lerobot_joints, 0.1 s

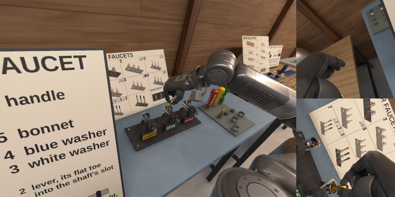R joints 89 111 -55 132 89 -70 6, 340 -444 148, 12 -27 -96, 97 25 5, 0, tips 15 38 124, 16 56 126, 7 44 68, -10 41 60, -22 40 54. L joints 113 69 -50 132 97 -109 61, 340 268 237, 0 0 -100, -100 0 0, 96, tips 15 12 123, 21 -106 124, 4 -106 125, -13 -107 122, -28 -104 102. Torso joints 197. Base. Head -45 29. Camera 128 -64 439, 55 -61 -57, -69 -71 10
{"right_j1.pos": 88.8, "right_j2.pos": 110.9, "right_j3.pos": -54.8, "right_j4.pos": 131.6, "right_j5.pos": 89.3, "right_j6.pos": -70.0, "right_j7.pos": 5.6, "right_grip.pos": 0, "right_thumb_x.pos": 15.1, "right_thumb_y.pos": 38.2, "right_thumb_z.pos": 124.4, "right_index_x.pos": 16.0, "right_index_y.pos": 56.3, "right_index_z.pos": 125.5, "right_middle_x.pos": 6.7, "right_middle_y.pos": 43.8, "right_middle_z.pos": 67.6, "right_ring_x.pos": -9.9, "right_ring_y.pos": 41.3, "right_ring_z.pos": 60.1, "right_little_x.pos": -21.8, "right_little_y.pos": 39.9, "right_little_z.pos": 54.4, "left_j1.pos": 112.8, "left_j2.pos": 69.0, "left_j3.pos": -49.6, "left_j4.pos": 131.8, "left_j5.pos": 97.1, "left_j6.pos": -109.5, "left_j7.pos": 61.3, "left_grip.pos": 100, "left_thumb_x.pos": 15.1, "left_thumb_y.pos": 12.0, "left_thumb_z.pos": 123.1, "left_index_x.pos": 21.1, "left_index_y.pos": -105.7, "left_index_z.pos": 124.2, "left_middle_x.pos": 4.0, "left_middle_y.pos": -106.2, "left_middle_z.pos": 125.3, "left_ring_x.pos": -12.5, "left_ring_y.pos": -106.9, "left_ring_z.pos": 121.5, "left_little_x.pos": -28.1, "left_little_y.pos": -104.4, "left_little_z.pos": 102.2, "t1.pos": 197.4, "forward.pos": 0.0, "left.pos": 0.0, "turn_left.pos": 0.0, "pan.pos": -44.6, "tilt.pos": 28.9}

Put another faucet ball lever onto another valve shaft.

{"right_j1.pos": 88.8, "right_j2.pos": 111.3, "right_j3.pos": -55.5, "right_j4.pos": 131.6, "right_j5.pos": 89.8, "right_j6.pos": -68.9, "right_j7.pos": 4.3, "right_grip.pos": 0, "right_thumb_x.pos": 15.9, "right_thumb_y.pos": 42.5, "right_thumb_z.pos": 123.3, "right_index_x.pos": 16.4, "right_index_y.pos": 52.1, "right_index_z.pos": 124.2, "right_middle_x.pos": 6.6, "right_middle_y.pos": 44.3, "right_middle_z.pos": 67.2, "right_ring_x.pos": -9.9, "right_ring_y.pos": 41.4, "right_ring_z.pos": 60.2, "right_little_x.pos": -21.5, "right_little_y.pos": 39.9, "right_little_z.pos": 54.5, "left_j1.pos": 112.8, "left_j2.pos": 69.0, "left_j3.pos": -49.6, "left_j4.pos": 131.8, "left_j5.pos": 97.1, "left_j6.pos": -109.5, "left_j7.pos": 61.3, "left_grip.pos": 100, "left_thumb_x.pos": 15.1, "left_thumb_y.pos": 12.0, "left_thumb_z.pos": 123.1, "left_index_x.pos": 21.1, "left_index_y.pos": -105.7, "left_index_z.pos": 124.2, "left_middle_x.pos": 4.0, "left_middle_y.pos": -106.2, "left_middle_z.pos": 125.3, "left_ring_x.pos": -12.5, "left_ring_y.pos": -106.9, "left_ring_z.pos": 121.5, "left_little_x.pos": -28.1, "left_little_y.pos": -104.4, "left_little_z.pos": 102.2, "t1.pos": 197.4, "forward.pos": 0.1, "left.pos": -0.1, "turn_left.pos": 0.0, "pan.pos": -44.5, "tilt.pos": 28.9}
